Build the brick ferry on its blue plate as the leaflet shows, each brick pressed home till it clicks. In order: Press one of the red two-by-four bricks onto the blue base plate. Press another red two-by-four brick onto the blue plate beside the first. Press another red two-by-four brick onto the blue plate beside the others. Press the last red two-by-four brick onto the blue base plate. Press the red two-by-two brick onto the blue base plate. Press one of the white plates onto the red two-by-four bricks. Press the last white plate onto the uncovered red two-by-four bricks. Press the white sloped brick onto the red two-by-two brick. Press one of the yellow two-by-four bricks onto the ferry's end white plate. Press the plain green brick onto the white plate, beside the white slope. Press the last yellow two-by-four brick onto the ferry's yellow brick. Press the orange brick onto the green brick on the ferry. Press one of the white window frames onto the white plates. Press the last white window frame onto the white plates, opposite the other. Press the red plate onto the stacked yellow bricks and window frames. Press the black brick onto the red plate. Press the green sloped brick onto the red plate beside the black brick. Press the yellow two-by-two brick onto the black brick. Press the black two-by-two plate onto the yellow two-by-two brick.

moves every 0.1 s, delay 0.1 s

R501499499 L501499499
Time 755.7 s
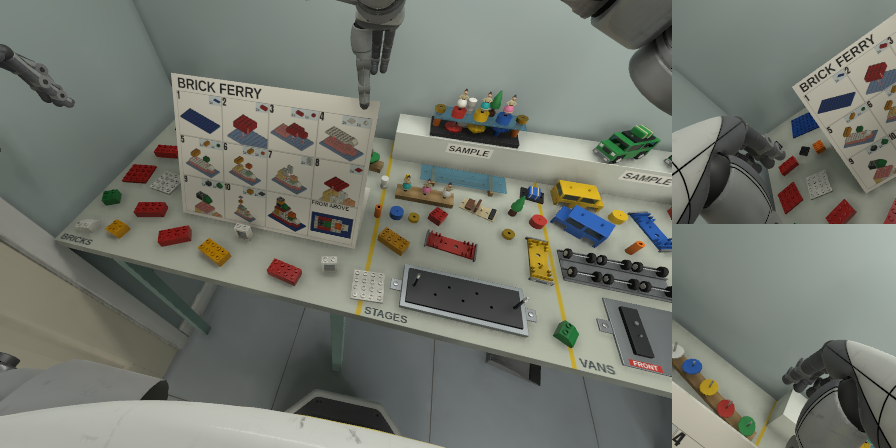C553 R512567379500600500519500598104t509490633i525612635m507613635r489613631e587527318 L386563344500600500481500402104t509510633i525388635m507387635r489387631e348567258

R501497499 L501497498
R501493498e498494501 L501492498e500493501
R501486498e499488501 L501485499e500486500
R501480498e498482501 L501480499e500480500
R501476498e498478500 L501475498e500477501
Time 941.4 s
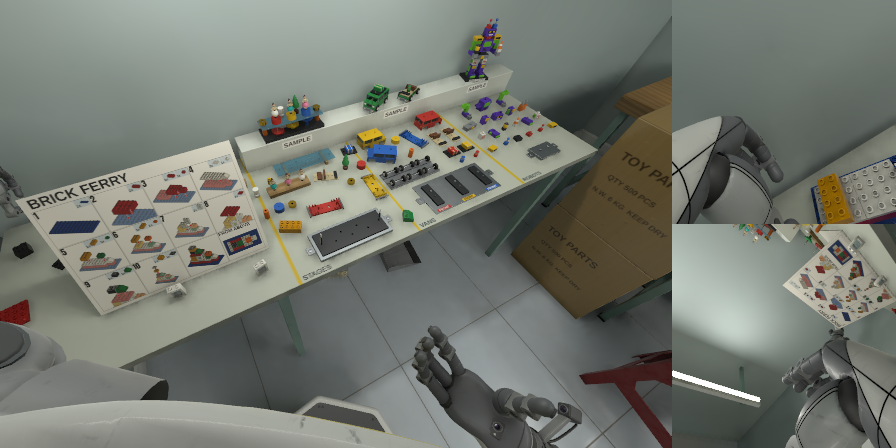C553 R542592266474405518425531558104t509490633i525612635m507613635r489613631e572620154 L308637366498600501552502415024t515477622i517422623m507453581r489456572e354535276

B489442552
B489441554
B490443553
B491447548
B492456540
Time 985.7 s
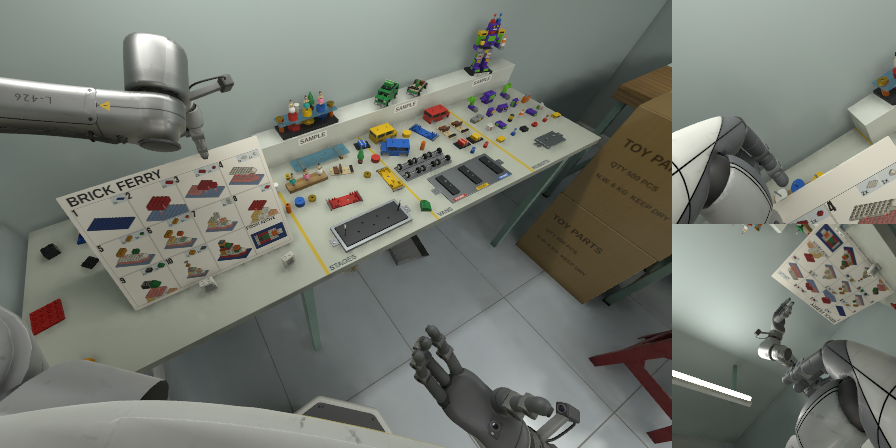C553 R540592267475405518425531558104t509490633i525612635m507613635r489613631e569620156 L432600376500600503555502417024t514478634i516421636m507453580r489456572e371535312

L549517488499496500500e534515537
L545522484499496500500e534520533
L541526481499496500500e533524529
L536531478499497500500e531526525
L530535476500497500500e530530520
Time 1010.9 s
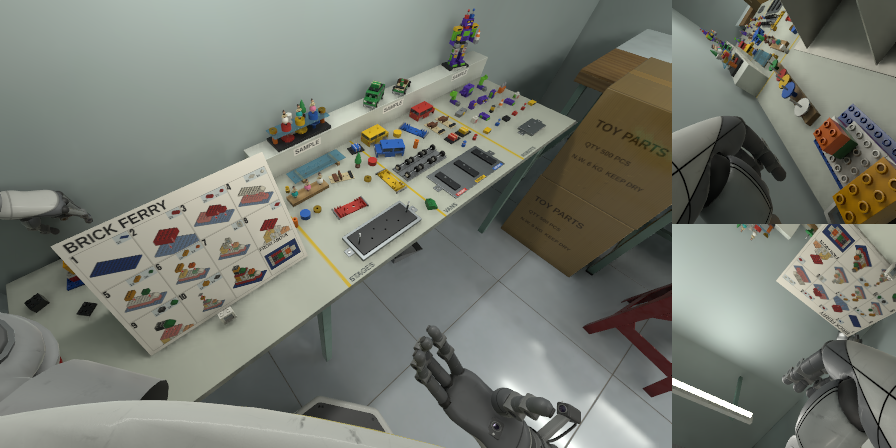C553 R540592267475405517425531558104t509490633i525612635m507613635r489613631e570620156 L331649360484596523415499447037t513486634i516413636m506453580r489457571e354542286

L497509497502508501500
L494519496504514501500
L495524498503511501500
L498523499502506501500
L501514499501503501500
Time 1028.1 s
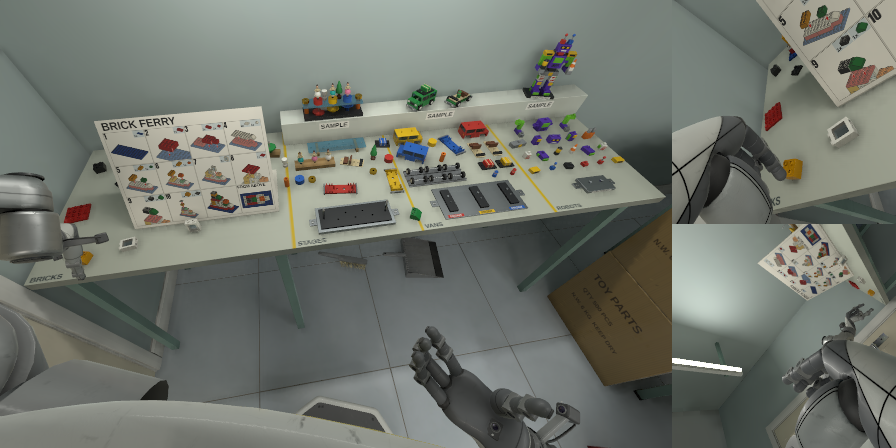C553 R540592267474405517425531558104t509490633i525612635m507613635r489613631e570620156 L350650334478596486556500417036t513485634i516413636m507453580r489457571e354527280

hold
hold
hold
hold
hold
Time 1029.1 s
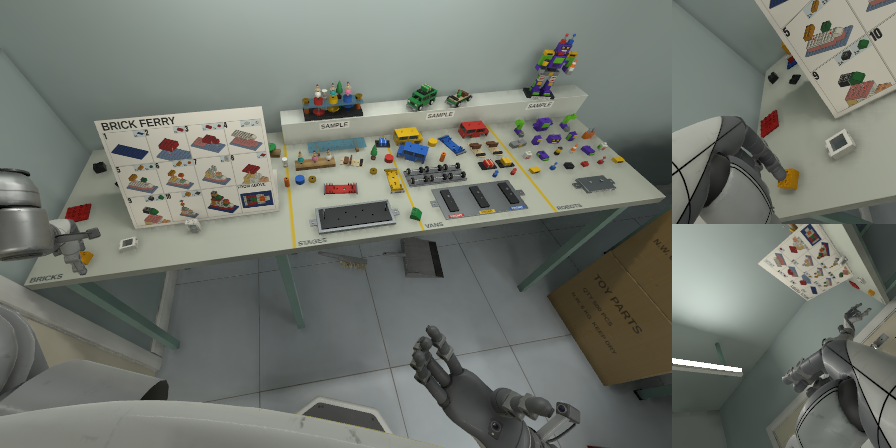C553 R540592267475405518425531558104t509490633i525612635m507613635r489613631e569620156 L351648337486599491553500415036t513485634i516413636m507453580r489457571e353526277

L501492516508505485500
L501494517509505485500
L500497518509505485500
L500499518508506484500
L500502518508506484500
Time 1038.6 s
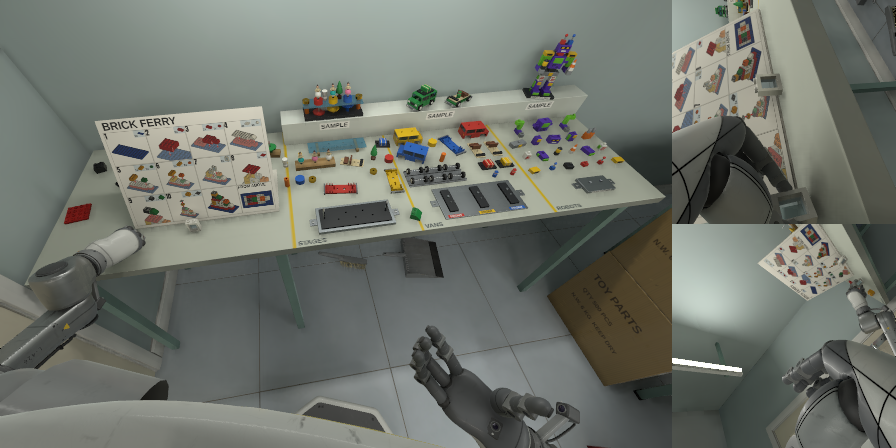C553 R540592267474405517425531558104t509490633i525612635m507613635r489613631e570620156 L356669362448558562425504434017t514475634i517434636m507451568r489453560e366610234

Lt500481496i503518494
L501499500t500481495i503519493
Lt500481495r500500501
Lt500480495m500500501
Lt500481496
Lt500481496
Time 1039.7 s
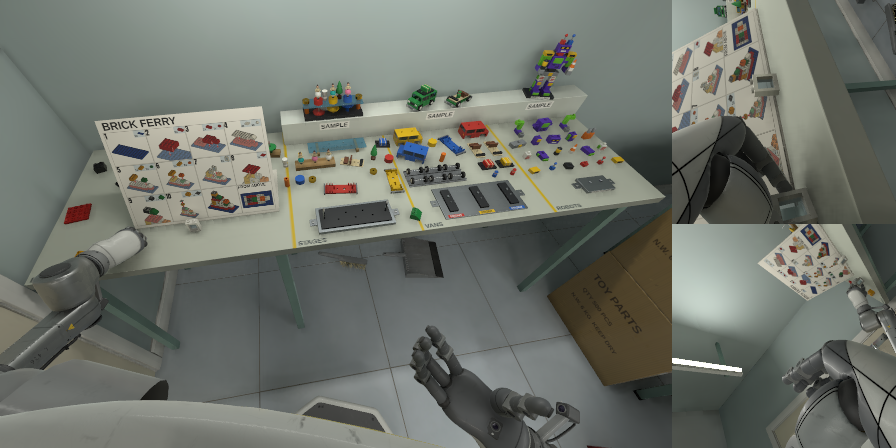C553 R540592267474405517425531558104t509490633i525612635m507613635r489613631e569620156 L357669362448558562425504434018t514476634i517434636m507451568r489453560e367611235

Lt500481495i503519493
Lt500490498i502510497
Lt500501500i500501500
Li500499500
hold
Lt500500499i500499500
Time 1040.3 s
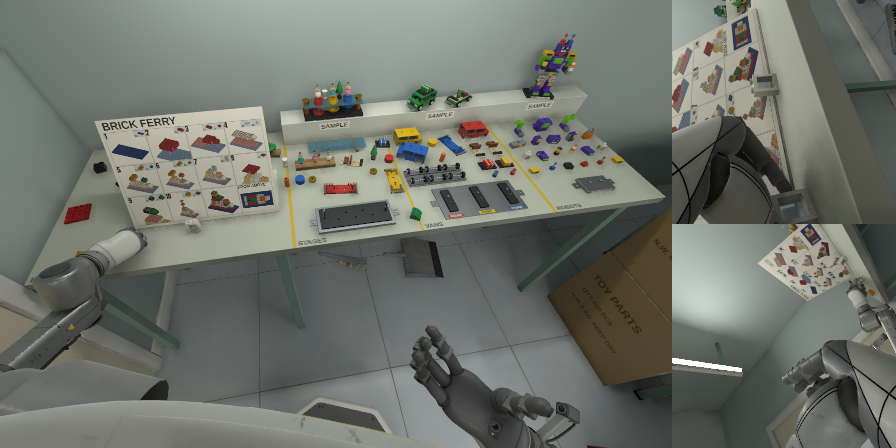C553 R540592267474405517425531558104t509490633i525612635m507613635r489613631e569620156 L357669362448558562425504434020t514478634i517433636m507451568r489453560e367611235

Lt500501500i500499500
Lt499504500i499495500
Lt499506500i499489499m500499504r500502505
Lt499506500i500487499m500502507r500501505
Lt499502500i500491500m499502509r500501506
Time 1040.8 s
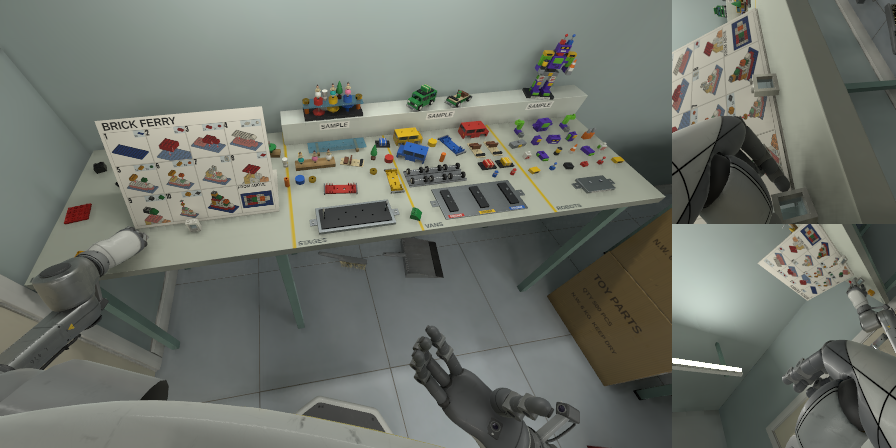C553 R540592267474405517425531558104t509490633i525612635m507613635r489613631e569620156 L357669362448558562425504434029t513483634i516425636m507451570r489454563e367611235

Lt500499500m499502508r500501506
Lt500497500
Lt500497500i500501500r501502504
Lt500497500m500500501
Lm500500501
hold
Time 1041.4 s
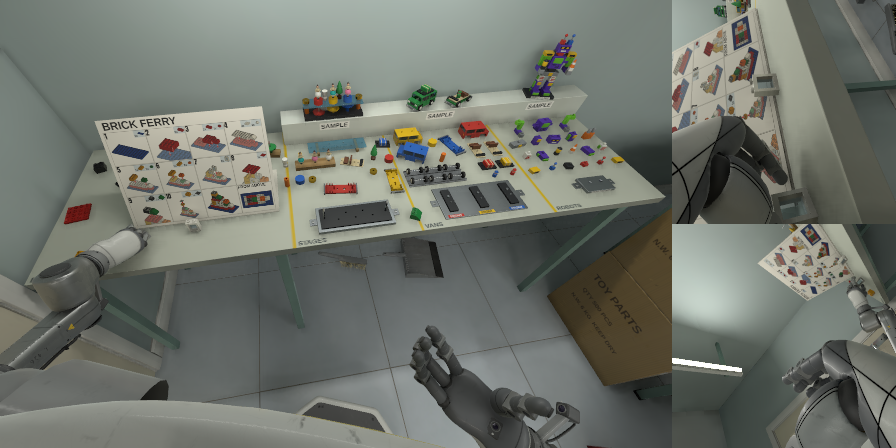C553 R540592267474405517425531558104t509490633i525612635m507613635r489613631e569620156 L357669362448558562425504434028t513480634i516418636m506453580r490457571e367611235

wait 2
L501495499
L501489499
L501483500
L501478500
L501481500
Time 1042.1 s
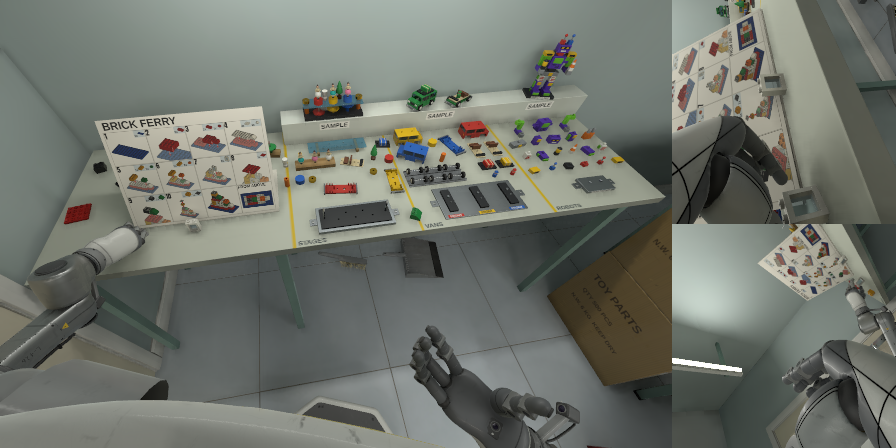C553 R540592267474405517425531558104t509490633i525612635m507613635r489613631e569620156 L357665362448558562425504434028t514480634i516418636m506453580r490457571e364607234

L501490499
hold
hold
hold
L497494505497498497500i500502500
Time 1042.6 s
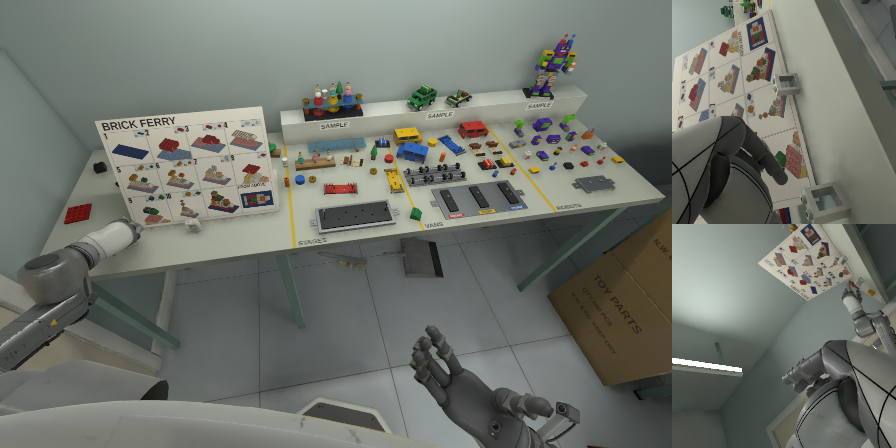C553 R540592267474405517425531558104t509490633i525612635m507613635r489613631e570620156 L357660362448558562425504434028t514480634i516418636m506453580r490457571e361603234

L492489510494495494500t500495499i500507499
L488486516491493491500t500499500i500502500
L486485521489492488500t500498500i500503500
L488484523488491487500i500498500
L493484522488490486500
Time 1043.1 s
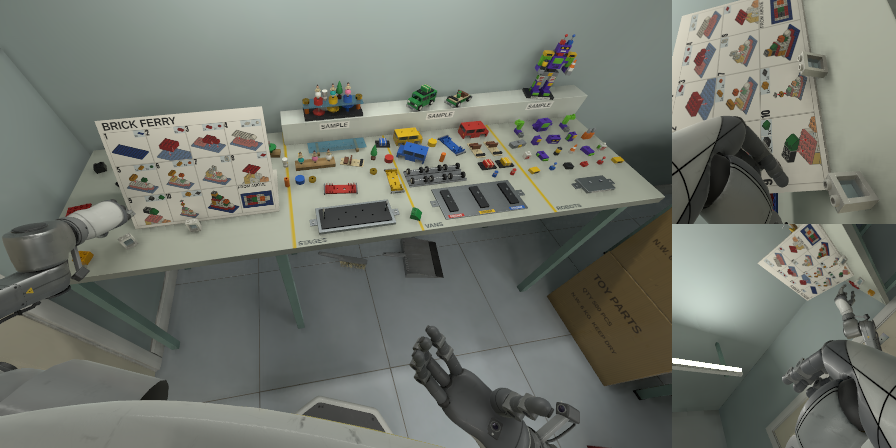C553 R540592267474405518425531558104t509490633i525612635m507613635r489613631e570620156 L351655371453576545435505424024t514478634i516422636m506453580r490457571e350578253

L499485519488488486500
L505487517489488486500
L511488514490487485500
L516490511491486484500
L522492508492485483500
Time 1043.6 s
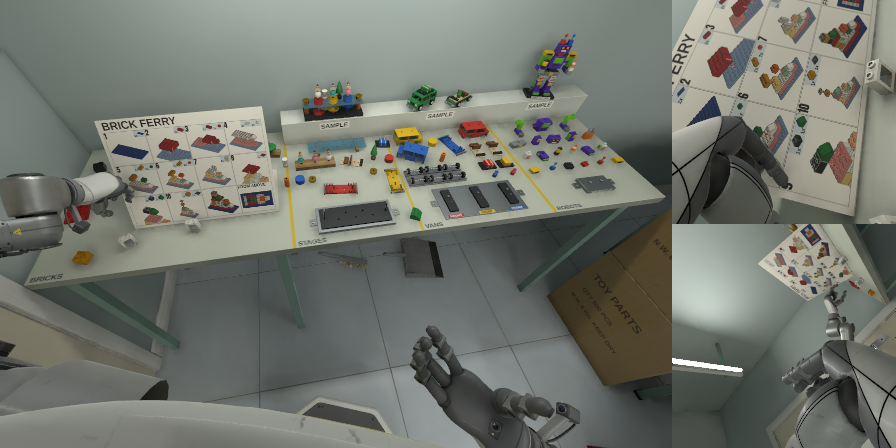C553 R540592267475405518425531558104t509490633i525612635m507613635r489613631e570620156 L355650379470594519456504410025t514478634i516421635m506453580r490457571e350555274

L527494505492485483500
L534496503493485483500
L540497500494484483500
L545500497495483483500
L547501495497482483500e500515499
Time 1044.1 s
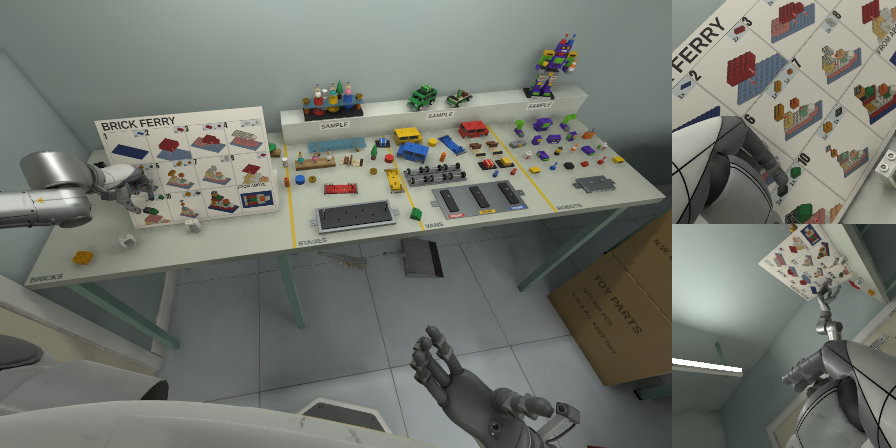C553 R540592267475405518425531558104t509490633i525612635m507613635r489613631e569620156 L375648380500600502487502401025t514478634i516421635m506453580r490457571e352553281

L546505493498483484500e500519497
L542507492499485486500
L531510493500489489500
L518513495501492491500
L508508497
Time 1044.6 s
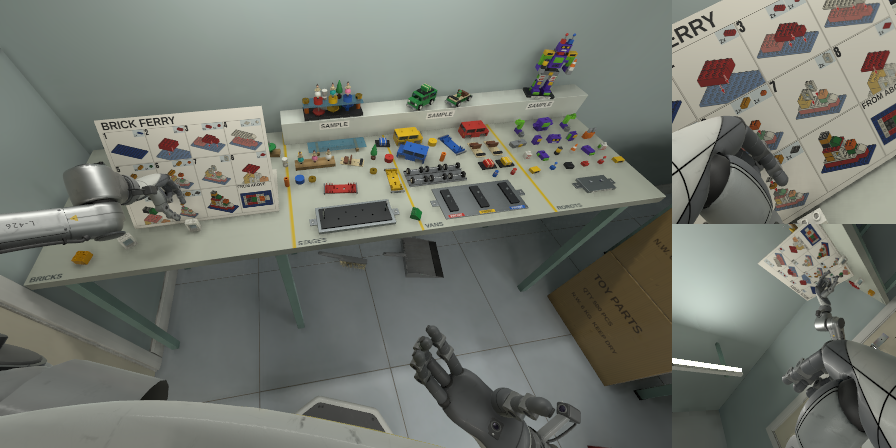C553 R540592267474405518425531558104t509490633i525612635m507613635r489613631e569620156 L394653377523597503513500401025t514478634i516421635m506453580r490457571e352565278

L503502498500499499500
hold
hold
L501511499500501500500t500498500i500501500
L500522499t501495500i500505500
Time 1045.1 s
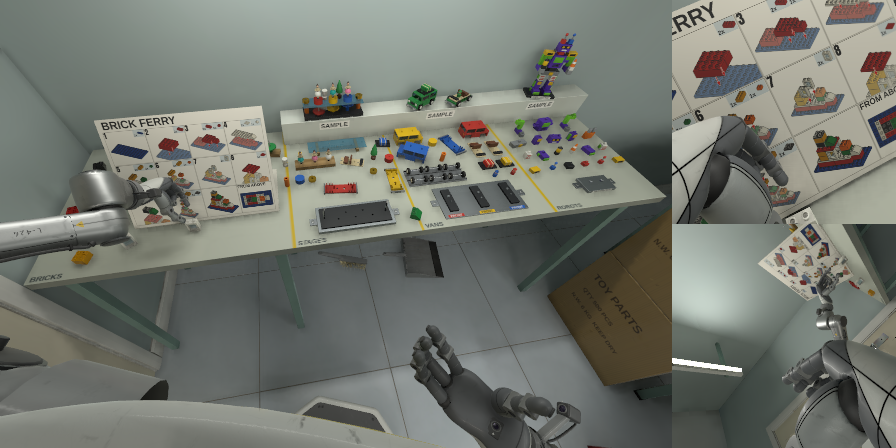C553 R540592267475405518425531558104t509490633i525612635m507613635r489613631e569620156 L395654377524597503513500401025t514478634i516421635m506453580r490457571e352566278

L500524499501501500500
L500518499t501496500i500505500
L501510498500500500500t501496500i500505500
Li500505500
Lt501497500i500505500
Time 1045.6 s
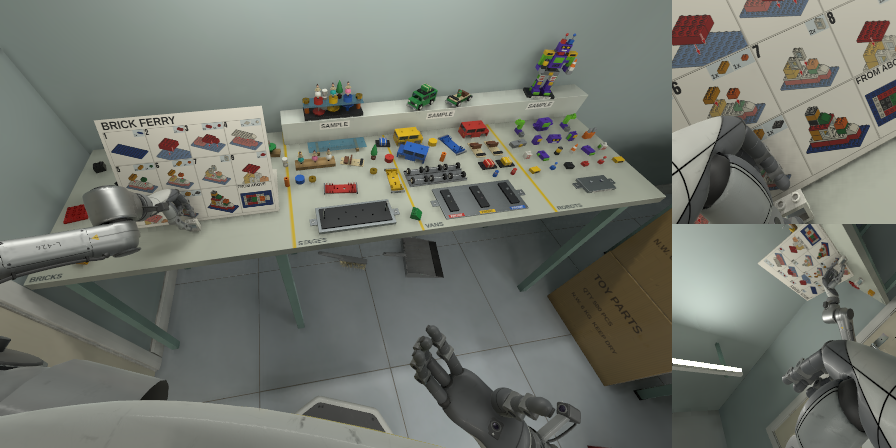C553 R540592267474405518425531558104t509490633i525612635m507613635r489613631e570620156 L395665376525597503512500401014t515471634i517428636m506453580r490457571e354575278

Lt501497500i500505500
Lt501497500i500505500
Lt501497500i500505500
Lt500496500i500506500
Li500506500
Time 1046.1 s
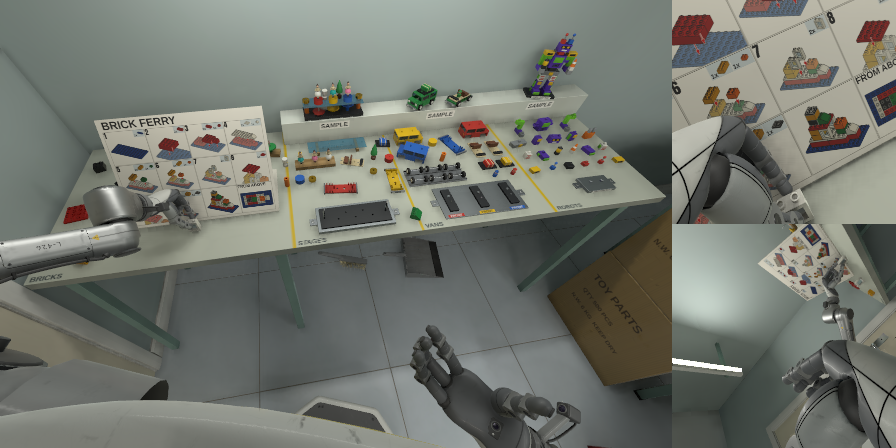C553 R540592267474405518425531558104t509490633i525612635m507613635r489613631e570620156 L395664376524597503512500401007t516467634i517434636m506453580r490457571e354575278

Lt501496500i501506500
Lt500494498i501508497
Lt502479493i504521491m500500497r500499498
Lt504467485i507532482r500500497
Lt505463483i507533481m500500496r500500497
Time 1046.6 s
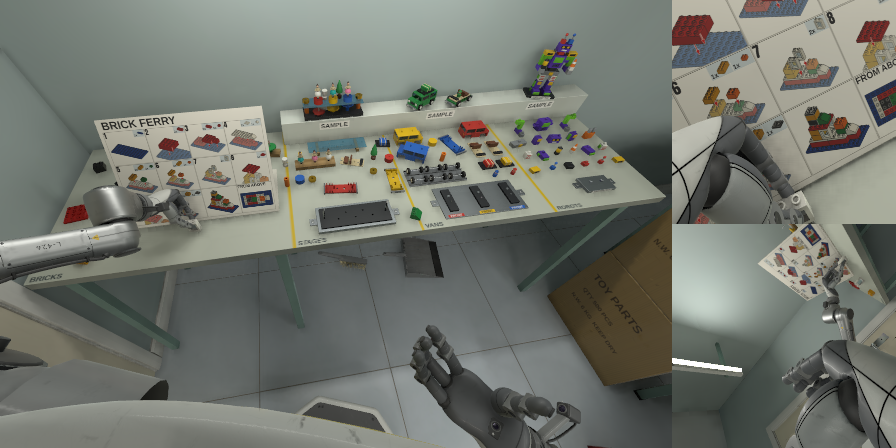C553 R540592267474405518425531558104t509490633i525612635m507613635r489613631e569620156 L395664376524597503512500401003t516465634i518439635m507453578r490456569e354575278

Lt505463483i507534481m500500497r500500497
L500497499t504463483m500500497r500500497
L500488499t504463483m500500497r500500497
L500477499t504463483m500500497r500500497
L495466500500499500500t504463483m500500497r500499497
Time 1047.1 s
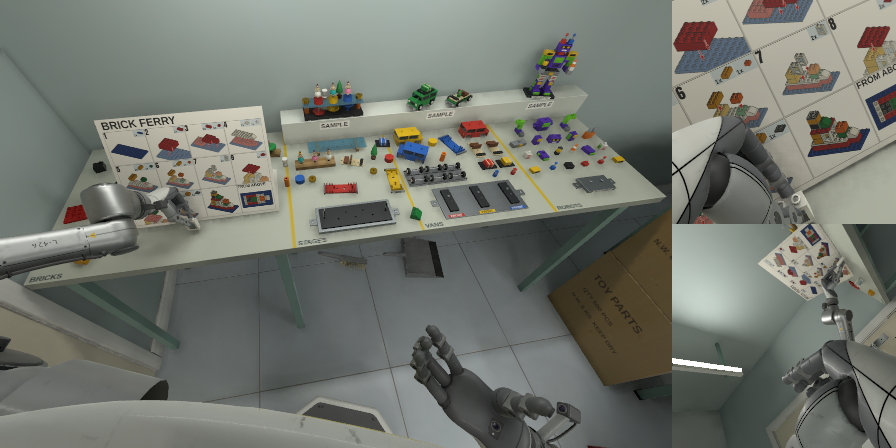C553 R540592267474405518425531558104t509490633i525612635m507613635r489613631e570620156 L395660376524597503512500401002t516464634i517439635m507453573r490456565e353571278

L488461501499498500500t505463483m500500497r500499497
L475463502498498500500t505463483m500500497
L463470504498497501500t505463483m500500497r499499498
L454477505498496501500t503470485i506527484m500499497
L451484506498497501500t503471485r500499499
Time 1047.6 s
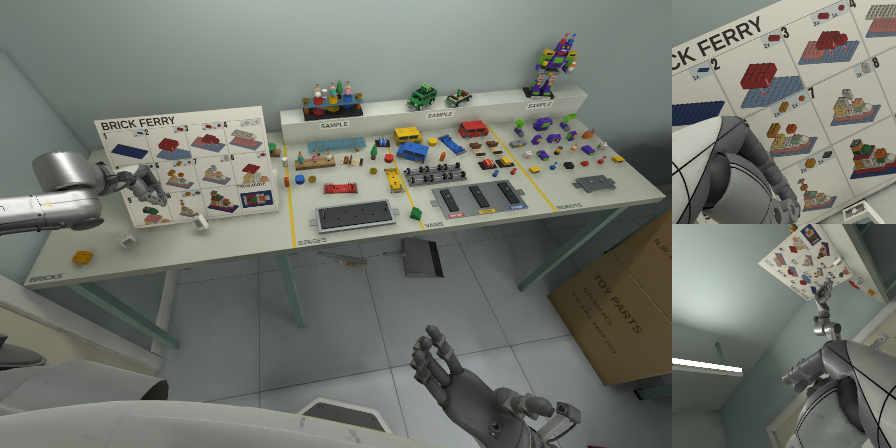C553 R540592267474405518425531558104t509490633i525612635m507613635r489613631e569620156 L379643379524597502518497402000t517457632i519447632m507452569r489455561e351551278

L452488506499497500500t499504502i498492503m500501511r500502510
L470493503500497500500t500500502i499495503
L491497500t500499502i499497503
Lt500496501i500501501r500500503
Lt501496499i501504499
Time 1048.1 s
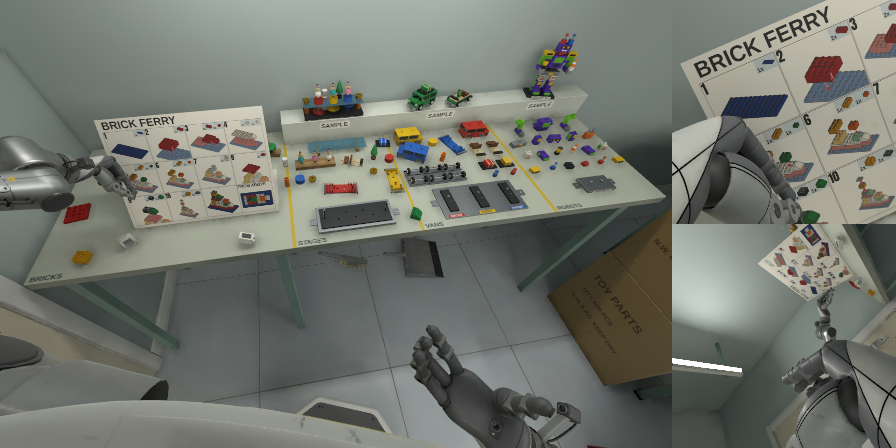C553 R540592267474405518425531558104t509490633i525612635m507613635r489613631e570620156 L365640380524597502521497402000t517457635i518443636m507453580r489457571e351546278

L501498499t502482493i504519492m500500498r500500498
Lt504471487i506529486m500500496r500500497
Lt502480492i504520491r500500497
Lt502490496i502510496m500500497r500500497
L498501497500498501500t501494497i501507497
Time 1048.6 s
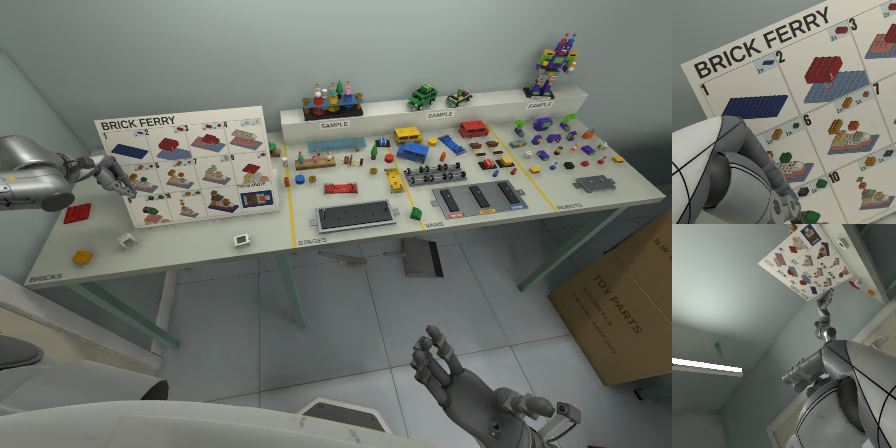C553 R540592267474405518425531558104t509490633i525612635m507613635r489613631e570620156 L365640380524597502521497402000t518455634i518445635m507453576r489457568e351546278

L493504494499493503500t499505499i500495500m500500501r500500501
L487510489498488506500t497518500i499479501m500500504r500500504
L482519481498483509500t496523500i498475501m500500505
L482524474498481510500m500500502r500500503
L486522468497480510500m500500501
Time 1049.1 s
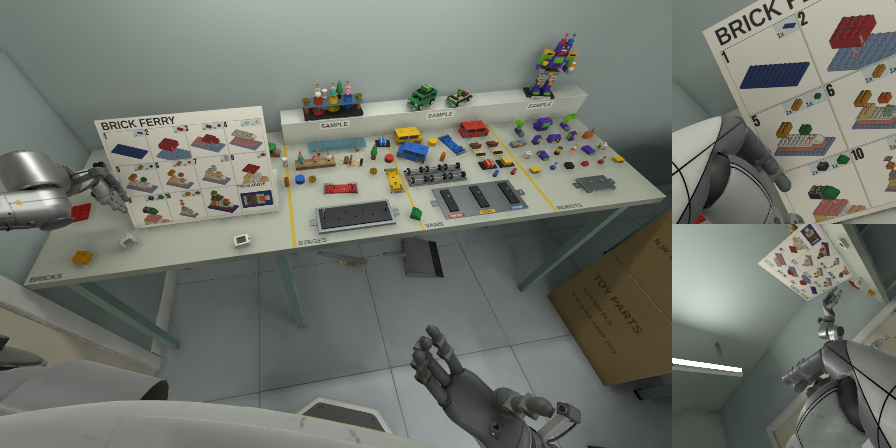C553 R540592267474405517425531558104t509490633i525612635m507613635r489613631e570620156 L357648373511599502545497411023t514477634i516421636m507453580r489457571e350551274

L491516469497482509500t500502500
L497510476498487507500m500500501
L500505485499492505500
L501502493499496502500
Li500501499
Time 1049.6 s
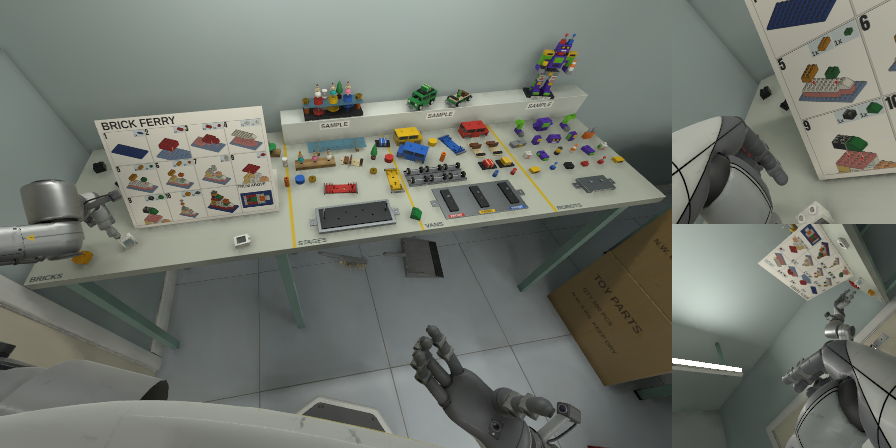C553 R540592267474405517425531558104t509490633i525612635m507613635r489613631e570620156 L354654362500600501563501422027t514479634i516419636m507453580r489457572e349554271

hold
hold
L501505500500498500500t500498500i500504500
L501513500499495500500t501496500i500505500
L501518500
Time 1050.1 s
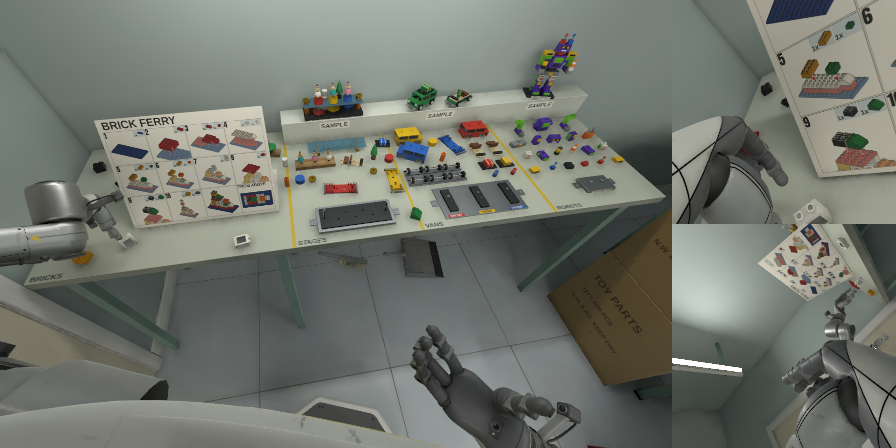C553 R540592267474405517425531558104t509490633i525612635m507613635r489613631e570620156 L354657363500600500566500425023t514477634i516423635m507453580r489457572e349558271

L500518500t501497501i500505500
L500515499t501497500i500505500
L501511499t501497500i500505500
L501505499t501496500i500505500
Li500505500
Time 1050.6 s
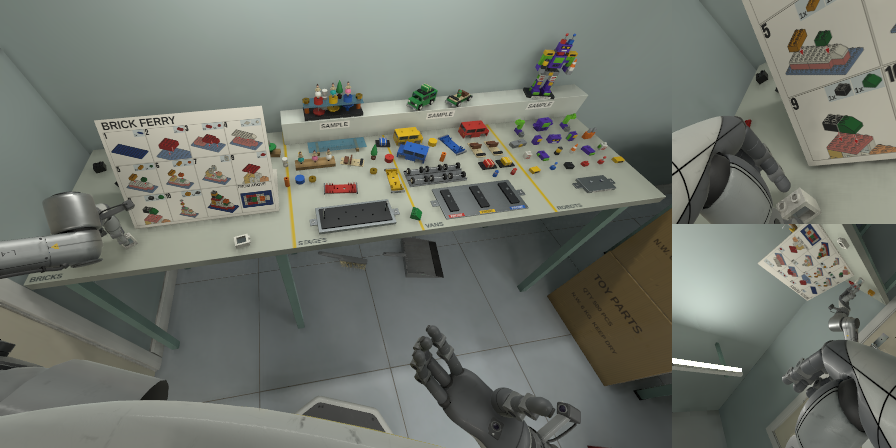C553 R540592267474405518425531558104t509490633i525612635m507613635r489613631e570620156 L354664363500600499567499425015t515472634i517429636m507453580r489457572e350565272

Lt500497500i500505500
Lt500496500i500505500
Lt501496500i501505500
Lt501496500i501505500
Lt501496500i501506500
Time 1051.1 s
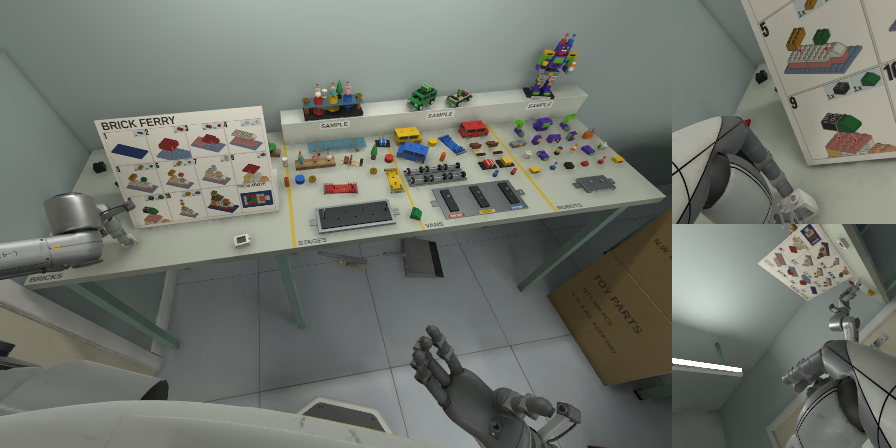C553 R540592267474405518425531558104t509490633i525612635m507613635r489613631e570620156 L354664363500600499567500425006t516467634i517436636m507453580r489457572e350565272

Lt500499500i500502500
Lt501487496i502514494m500500498r500500498
Lt503473489i505527486m500500496r500500497
Lt504463483i507535480r500500497
Lt504464484i507533482m500500497r500500497
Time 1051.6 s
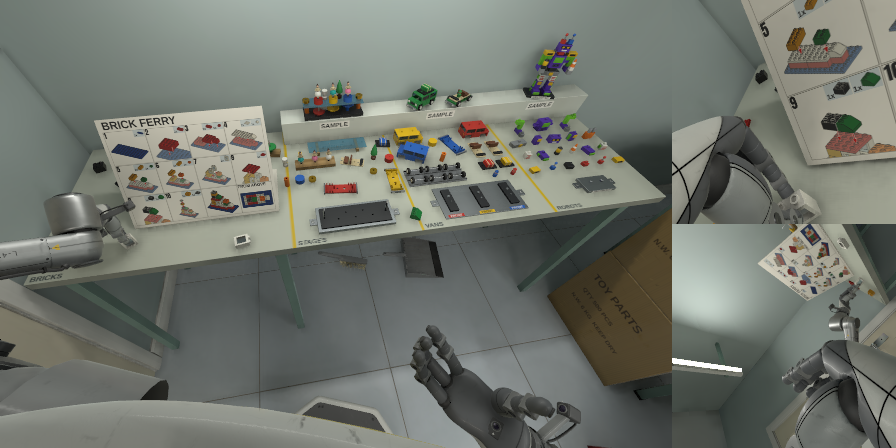C553 R540592267474405518425531558104t509490633i525612635m507613635r489613631e570620156 L354664363500600499567499425003t516465634i518440635m507453577r489457569e350565272

Lt504464484m500500497r500500497
Lt504465484m500500497r500500497
Lt504465483m500500497r500499497
Lt504465483i507534481m500500497r500499497
Lt504465484m500500497r500499497
